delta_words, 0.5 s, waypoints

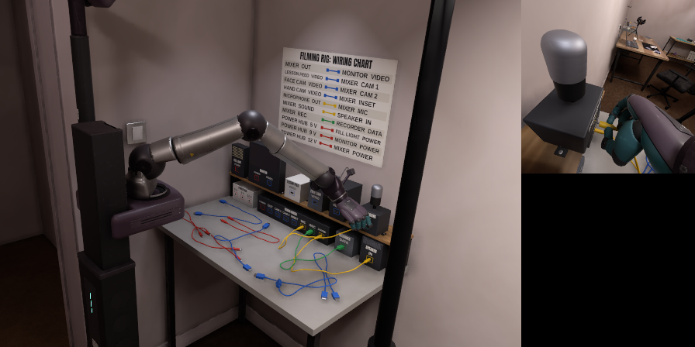R 398 703 1404, 33 91 25, 61 0 -79, 0, tips 16 38 106, 18 56 108, 7 45 63, -10 42 56, -20 38 54. Base. Camera 858, 2 34 94, 100 -5 0

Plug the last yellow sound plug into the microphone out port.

R right 5 up 3 away 8 tipaway 0t505524481i506474478m500500500r500500499l501500501
